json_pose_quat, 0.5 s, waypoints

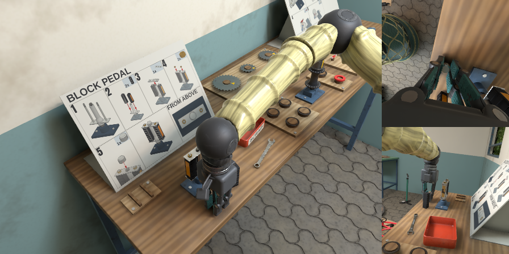R 656 -116 24, 0 -1 -100, 91 -41 0, 17. Camera 525 294 667, 31 -68 -66, -93 -37 -6
{"arm": {"position": [0.656, -0.116, 0.024], "rotation": [0.002, 0.839, 0.543, -0.003], "gripper": 0.017}}

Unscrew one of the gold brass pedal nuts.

{"arm": {"position": [0.656, -0.115, 0.026], "rotation": [0.001, 0.839, 0.544, -0.003], "gripper": 0.029}}
